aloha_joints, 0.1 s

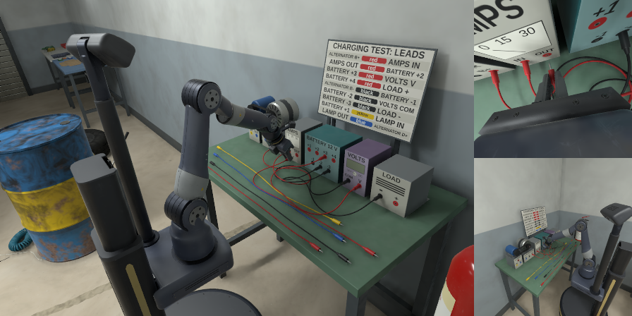R joints -11 26 93 -9 32 16, 577 80 50, 49 1 -87, 2 -100 0, 11. Torso joints 398. Base. Camera -215 -815 723, 45 75 -48, 82 -56 -10
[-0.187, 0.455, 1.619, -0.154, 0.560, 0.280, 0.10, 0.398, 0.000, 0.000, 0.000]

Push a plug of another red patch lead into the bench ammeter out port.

[-0.190, 0.458, 1.622, -0.169, 0.550, 0.303, 0.00, 0.398, 0.000, 0.000, 0.000]
